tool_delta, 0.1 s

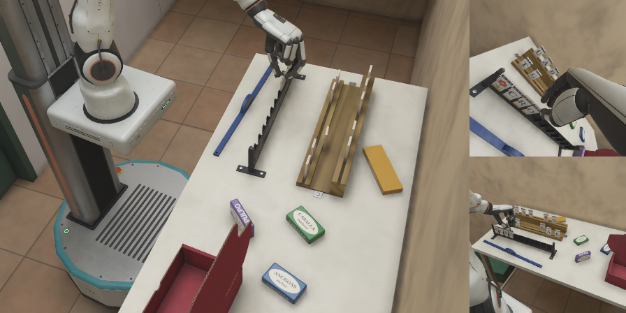R 128 988 1198, -1 94 -35, 95 -10 -30, 13, tips 21 50 177, 33 84 178, 9 84 177, -14 60 81, -31 59 73. Base. Camera 1118, -2 75 66, 100 2 0

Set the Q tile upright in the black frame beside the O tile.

R475515460500500500514t501493500i500507500m500507500r500498507l501498505
